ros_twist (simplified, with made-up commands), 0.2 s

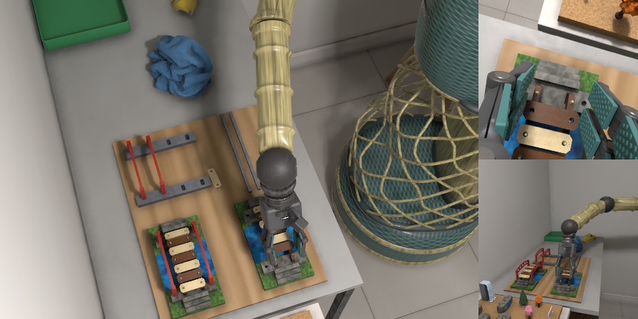R 569 544 900, -11 42 -90, 97 26 0, 57. Camera 711 1080 2299, -3 -48 -88, -100 3 2

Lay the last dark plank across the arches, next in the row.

twist: {linear: {x: 0.000, y: -0.001, z: -0.009}, angular: {x: -0.03, y: -0.03, z: 0.05}}
gripper: {position: 0.047}
